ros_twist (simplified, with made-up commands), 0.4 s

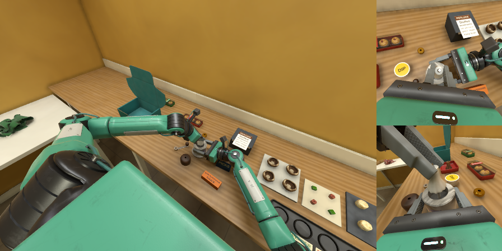R 544 289 58, -2 97 -25, 100 2 0, 73. L 545 284 133, 59 -26 -76, -40 -92 0, 21. Base. Head 37 44. Camera 122 52 689, 57 42 -70, 60 -80 0

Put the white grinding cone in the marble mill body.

right_twist: {linear: {x: 0.000, y: 0.000, z: 0.000}, angular: {x: 0.00, y: 0.00, z: 0.00}}
right_gripper: {position: 0.065}
left_twist: {linear: {x: 0.000, y: 0.000, z: -0.024}, angular: {x: 0.00, y: 0.00, z: 0.00}}
left_gripper: {position: 0.013}
cmd_vel: {linear: {x: 0.000, y: 0.000}, angular: {z: 0.000}}
head: {pan: 0.00, tilt: 0.00}
